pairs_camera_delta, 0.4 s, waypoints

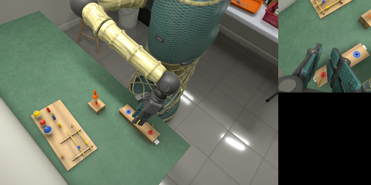R -2 116 840, -48 65 59, 1 -67 74, 22. Base. Camera 1735, 13 -55 -82

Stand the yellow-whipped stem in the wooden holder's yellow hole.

position x=-91 y=+16 z=-6 rotation rx=-5.9 ry=+24.2 rz=-1.6 | base forward=+0 left=+0 turn_left=+0.0
